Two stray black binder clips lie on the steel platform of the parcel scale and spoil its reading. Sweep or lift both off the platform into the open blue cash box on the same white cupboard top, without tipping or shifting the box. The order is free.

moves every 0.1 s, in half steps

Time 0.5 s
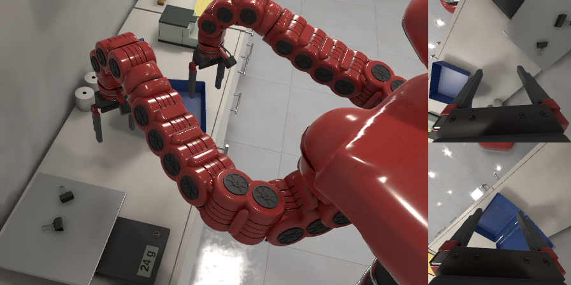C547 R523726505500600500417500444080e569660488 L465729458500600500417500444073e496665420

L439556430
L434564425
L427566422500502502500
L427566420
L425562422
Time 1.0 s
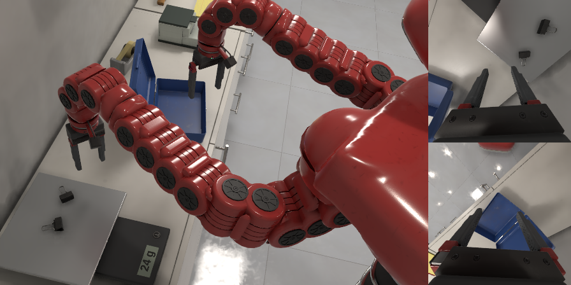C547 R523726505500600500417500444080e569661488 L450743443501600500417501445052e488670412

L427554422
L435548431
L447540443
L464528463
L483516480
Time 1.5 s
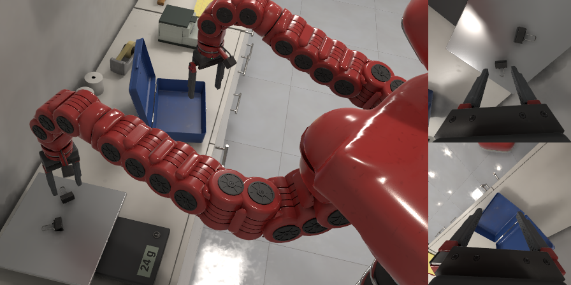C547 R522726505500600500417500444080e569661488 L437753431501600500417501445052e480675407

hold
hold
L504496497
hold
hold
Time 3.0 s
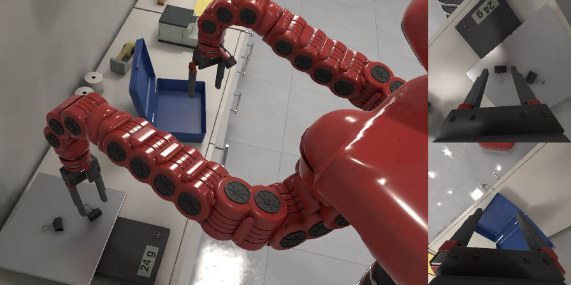C547 R523726505500600500417500444080e569661488 L457753419520597484430503429052e484672404

hold
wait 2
L504496499
L506494499
L508494499
hold
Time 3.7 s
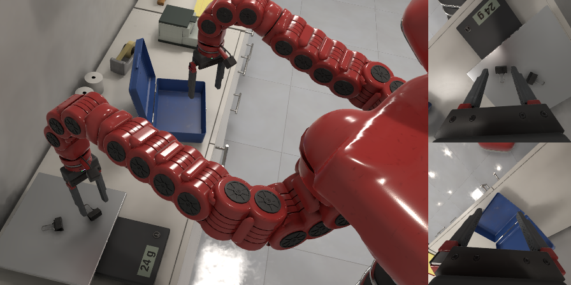C547 R523726505500600500417500444080e569661488 L458753419521596484430503429052e484672404

hold
hold
L500516498
L498534498
L500544500
L502542502
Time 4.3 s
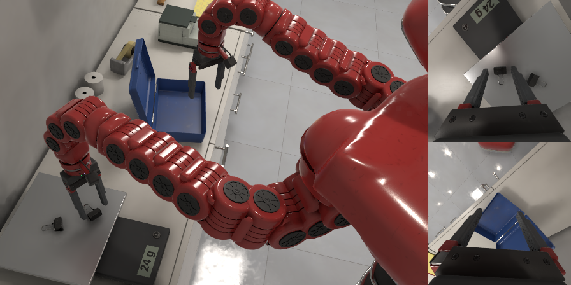C547 R523726505500600500417500444080e569661488 L457757418521596484430504429052e483675405

L502528500
L502516500
L502506500
hold
hold
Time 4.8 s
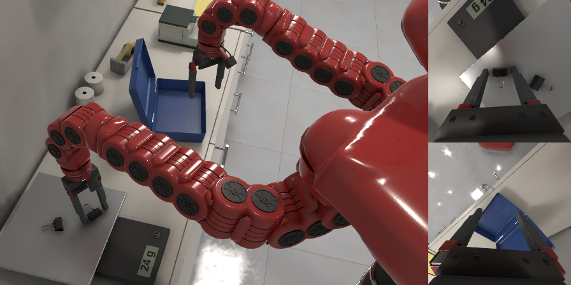C547 R523726505500600500417500444080e569661488 L457762418521596484430503429052e483677405

L502496500500500500460
L502496500500500500460
L504496499500500500460
hold
L504496497500500502463
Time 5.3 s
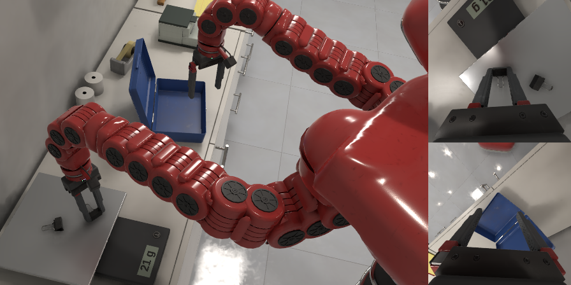C547 R523726505500600500417500444080e569661488 L457762419521596484430503429031e483677406

hold
hold
hold
hold
hold
R519498515500504500500 L511478517500496498500
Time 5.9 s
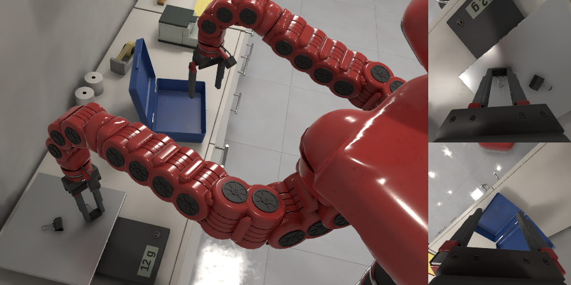C547 R523726505500600500417500444080e569661488 L457762418520597484430503429031e483677405

R536498535500506500500 L522462535500490498500
R558498560500512500500e547496545 L539450567500482498500
R573498578500516502500e559486556 L554452591499478496500e517488544
R585500590500522500500e566486561 L570458611501474496500e520494554
R587500596500524500500 L576466616501470496500e523504557
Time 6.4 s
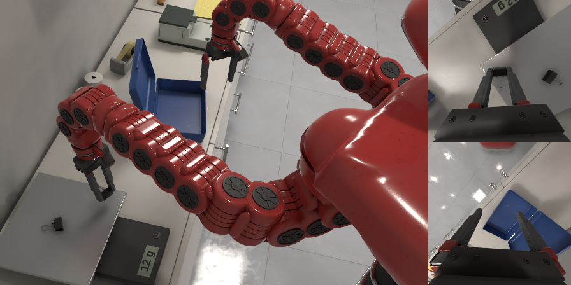C547 R533726517500600500412500452080e579660497 L465754432524596486439504421031e486673412

R589502596498526500500 L579472619501468496500e525500561
R589500596500528500500 L579476621502468498500e528502564
R590498598500528500500 L583482621502468498500e532502562
R587494596500528500500 L585484621502466500500
R580494587500524500500 L583490619504464499500
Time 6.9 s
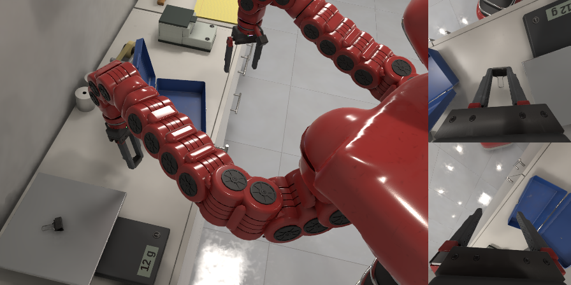C547 R551726537500600500405500470080e592661509 L481749457527596493459505409031e493673424

R567494571500520500500 L581494621504464499500
R543496546502514500500 L578500624506464501500
L576504626507462503500e541514571
R509498505 L572512625507462503500
Re496496501 L568520625507462505500e545530572
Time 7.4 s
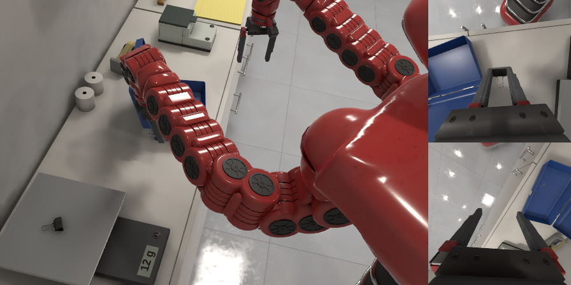C547 R560726547500600500402500480080e598661514 L498750483527596502484507401031e502675438

R504496499500500500500 L560530628509462505500
Re492492503 L554540629509460507500e546536578
Re494494501 L543552625511460506500e547538580
Re494498501 L535564620511462508500e547542580
L520570602511466508500
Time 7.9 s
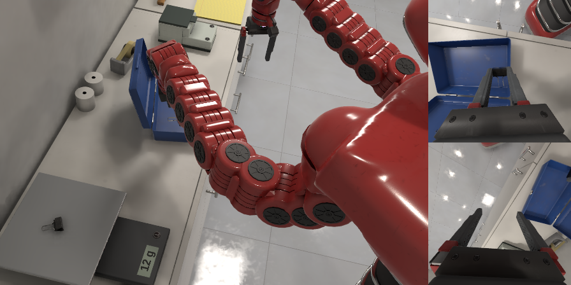C547 R560726547500600500402500480080e598660514 L509759510523596514512512401031e511682454

L510570581509472509500
L503564556507478507500
L501558534505484505500
R501498496 L496544517505490505500
L497534507505492503500
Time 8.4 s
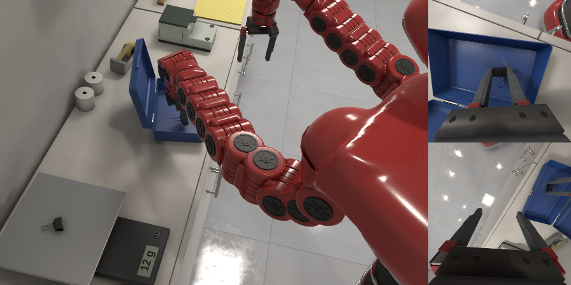C547 R560726547500600500402500480080e598660514 L510773522517596521527516405031e517691463

L496518501
L498508498502498502515
hold
hold
R504498497
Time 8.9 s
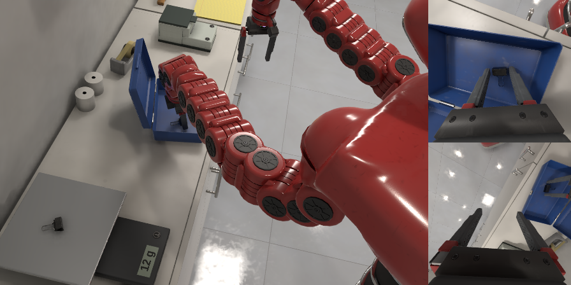C547 R560726547500600500402500480080e598660514 L510775523516596523528518406046e517692463

hold
hold
hold
R502498498
hold
hold
L501496496
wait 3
L501472492498500500500
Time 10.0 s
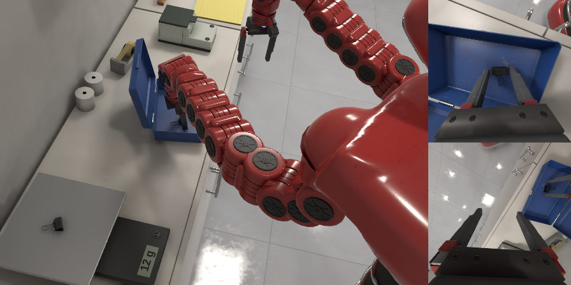C547 R560726547500600500402500480080e598660514 L510775523516596523528518406046e517692463

L500446486496500499500
L493414471494500499500
Re494496501 L489400455491500497500e479454467
Re494498501 L478394435491500497500e470462448
L470396420489500496500e462470437
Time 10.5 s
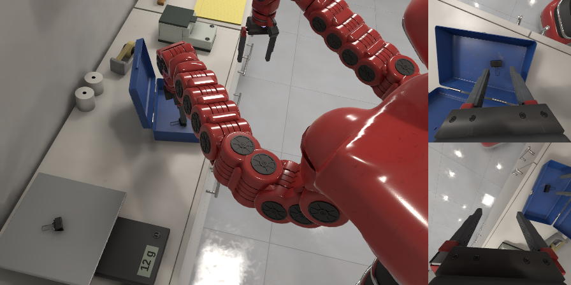C547 R560726547500600500402500480080e598660514 L508760516516597518528513405046e514681458

L457406403489498496500
R502498498 L450418396487498496500
L441432390487500496500
L434446385487500496500e452464435
L428458384490500498500
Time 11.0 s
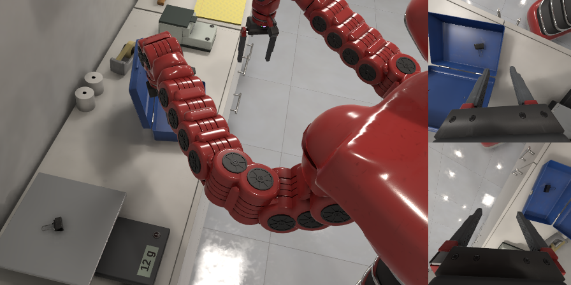C547 R560726547500600500402500480080e598660514 L497744495517598511529506405046e506674442

L423468382490500500506
L419476383490500502500
L417488383490500502500
L415498383490500503500
L416504385492500503500
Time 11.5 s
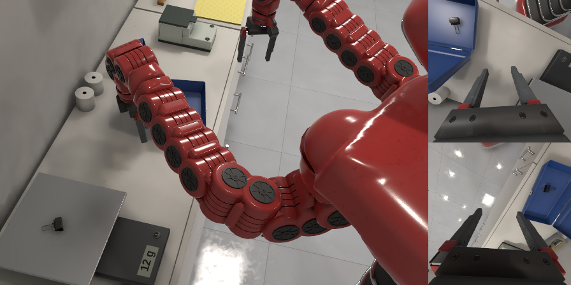C547 R560726547500600500402500480080e597661514 L481741474516599505529500404052e496671427

L416508385493500505500
L416512385493500505500
L418516387495500507500
L420520387495500509500
L422522386497500509500
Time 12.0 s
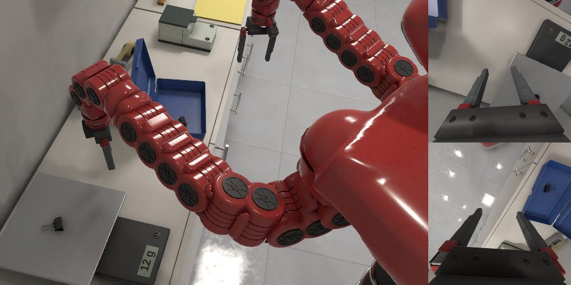C547 R560726547500600500402500480080e597661514 L461744448512599501530497405052e489671413

L424524384497500509500
L426524384498500510500
L428524384498500512500e478526433
L432522387500500512500e480532432
L439522390500500512500
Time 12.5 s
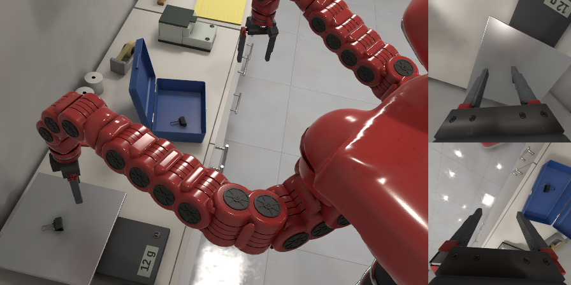C547 R560726547500600500402500480080e597660514 L444750424506600500530498404052e483674399

L449520403500500510500
L463520419499500508500
L480514448
hold
hold
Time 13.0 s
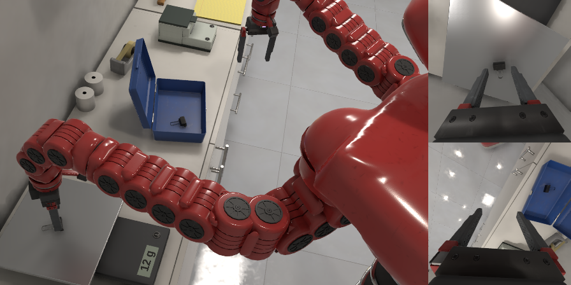C547 R560726547500600500402500480080e597660514 L436754409501600500530499405052e481677390

L502496500500500502500
hold
hold
hold
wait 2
L504496501
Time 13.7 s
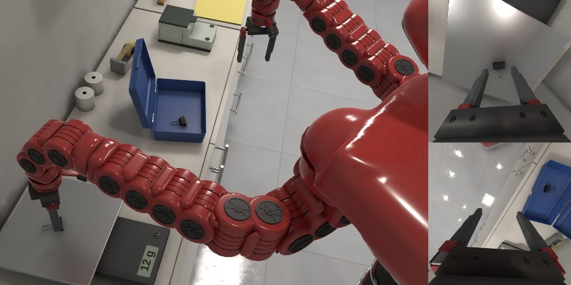C547 R560726547500600500402500480080e597660514 L436754409500600500530500405052e481677389

hold
hold
hold
L504516499
L506534501
L506544501
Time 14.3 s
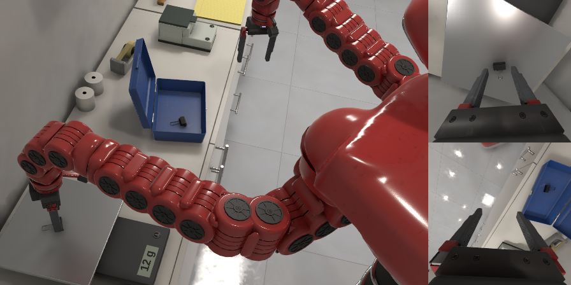C547 R560726547500600500402500480080e597660514 L436756410500600500530500405052e481678390

L506538501
L504526499
L502514498
L502506498
hold
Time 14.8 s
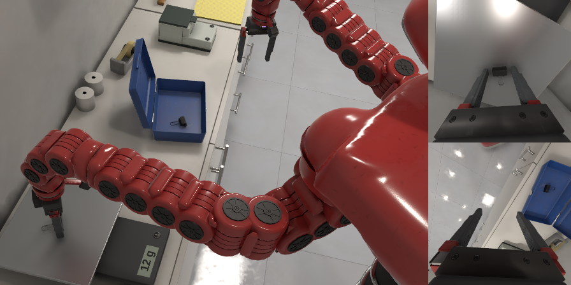C547 R560726547500600500402500480080e597660514 L436762410500600500530500405052e481681390

hold
L504496499500500502460
L504496499500500502460
L504496499500500500460
L504496499500500500460
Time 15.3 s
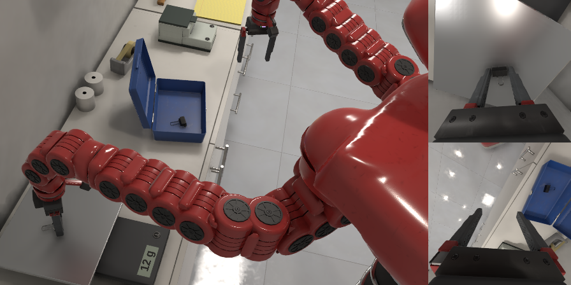C547 R560726547500600500402500480080e597660514 L436763410500600500530500405032e481681390

L502496500500500500468
hold
hold
hold
hold
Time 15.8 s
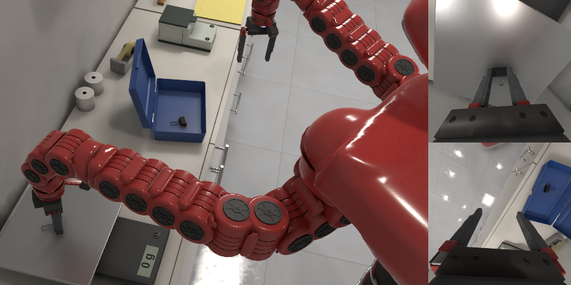C547 R560726547500600500402500480080e597660514 L436762410500600500530500405031e481681390

hold
L510480515498504498500
L519464533497508496500
L532450564495514495500
L543446584493518493500
